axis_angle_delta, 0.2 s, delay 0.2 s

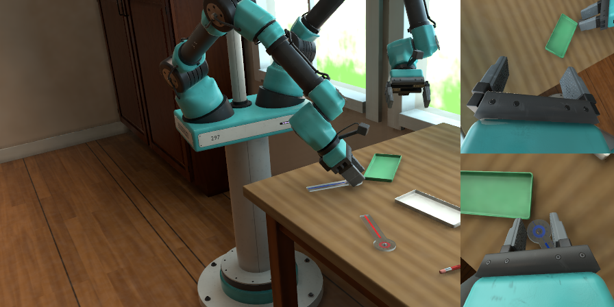R 685 59 21, 32 54 -78, 85 -52 0, 44. L 528 336 131, 72 -38 -58, -43 -90 5, 94. Camera 1759 -604 610, -89 27 -37, 33 94 -10

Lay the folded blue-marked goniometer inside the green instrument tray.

right position: -0.3 0.6 1.6; rotation: 0.01 0.00 1.00 2.9; gripper: 3.3
